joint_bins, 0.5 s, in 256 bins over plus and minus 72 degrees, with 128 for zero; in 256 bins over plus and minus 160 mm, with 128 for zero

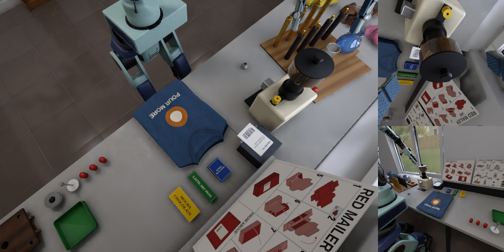R joints -43 33 -9 74 -26 71 97, 580 240 366, 35 -36 -86, 79 62 6, 138. Torso joints 355. Base. Camera 651 -308 759, -29 22 -93, 68 73 -4

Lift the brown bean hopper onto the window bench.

121 136 120 136 113 119 141 255 128 128 128 128
